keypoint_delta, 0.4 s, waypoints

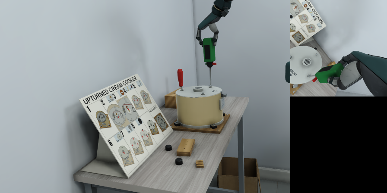R 278 137 1398, 15 97 21, -89 4 45, 34, tips 24 22 124, 22 72 125, 8 70 125. Base. Camera 499, -2 25 97, 100 10 0

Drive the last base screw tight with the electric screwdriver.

R500502500487501507513500493t499543480i498475493m498482492 B500500500
